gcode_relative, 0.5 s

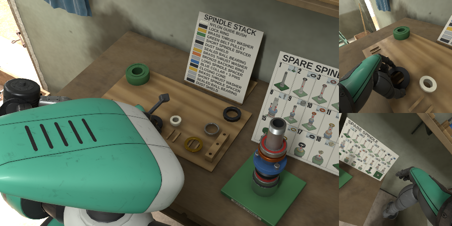R 466 -406 405, 2 0 -100, 100 3 2, 96, tips 15 -12 123, 21 106 124, 4 106 125, -13 107 122, -28 104 102. L 478 290 24, 43 -10 -90, -25 -97 -1, 45, tips 15 -6 125, 15 -87 125, 6 -44 71, -10 -40 63, -21 -40 58. Base. Camera -149 -341 1050, 51 44 -74, 61 -79 -5

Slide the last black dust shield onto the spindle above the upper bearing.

T2 G91 G1 X2.6 Y-14.0 Z43.1 A0.1 B0.4 C-1.5 S29.5
T2 M100 (thumb) -0.1 -2.4 -1.0
T2 M100 (index) -0.5 2.7 -1.0
T2 M100 (middle) 0.0 -0.1 -4.5
T2 M100 (ring) 0.2 -0.3 -4.3
T2 M100 (little) -0.2 -0.5 -2.6
